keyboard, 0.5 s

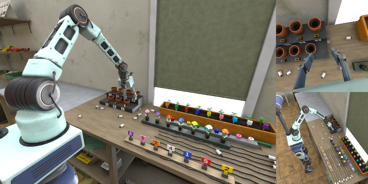R -63 389 945, 16 92 36, 93 -1 -38, 71. Base. Camera 516, 0 35 94, 100 1 0

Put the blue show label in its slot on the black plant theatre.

> d60 r7 s105 k4 q18 x55
